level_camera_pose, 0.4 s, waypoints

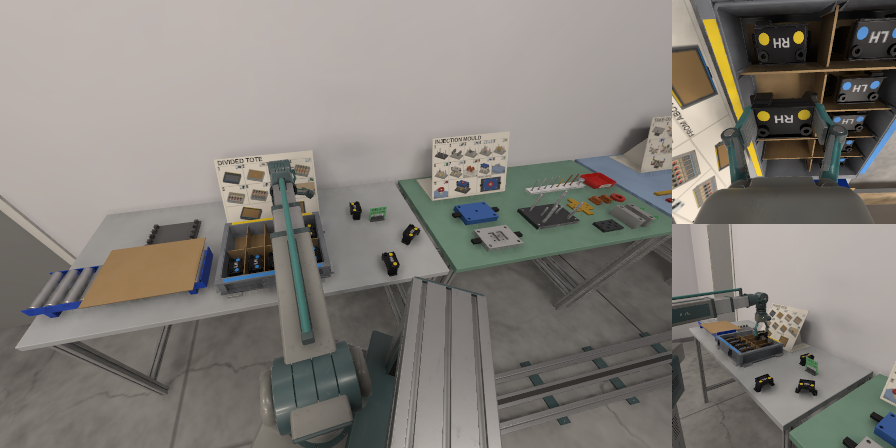R -187 676 707, 0 100 -1, 19 -1 -98, 69. Base. Camera 799, 0 70 71, 100 0 0
R453669427500600499519499402069 B500500500

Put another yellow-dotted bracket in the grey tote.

R453681427500600500519500402058
